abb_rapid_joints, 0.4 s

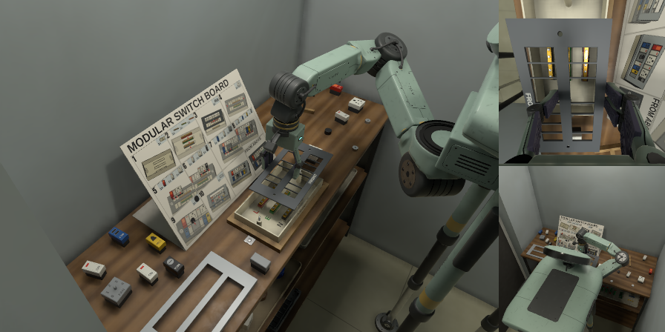R joints 51 109 -73 127 -64 92 -14, 565 102 887, 0 -1 -100, 100 4 0, 76. Torso joints 560. Base. Camera 235 741 1566, 41 -60 -69, -82 -57 1
MoveAbsJ [51.3,109.2,-72.6,126.6,-64.5,92.4,-13.7], vmax, fine, tool0;
g_MoveTo 75.9;
Set_torso [560.0];
Set_base [0.0,0.0,0.0];

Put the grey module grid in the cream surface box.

MoveAbsJ [40.0,107.8,-75.0,123.9,-67.0,92.1,-3.5], vmax, fine, tool0;
g_MoveTo 64.4;
Set_base [0.0,-0.1,0.0];
